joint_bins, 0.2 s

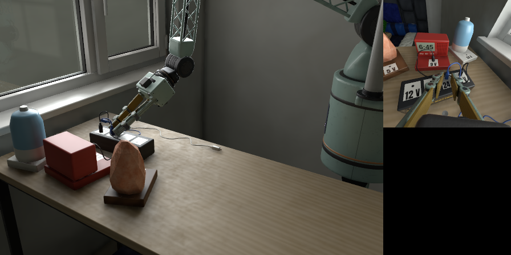R joints -22 60 113 -52 -51 6, 760 511 85, 28 76 -58, 94 -35 0, 29. Torso joints 212. Base. Camera -177 1412 643, 51 -76 -40, -83 -56 1

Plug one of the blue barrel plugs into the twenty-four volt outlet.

131 123 136 131 129 127 42 128 128 128 128
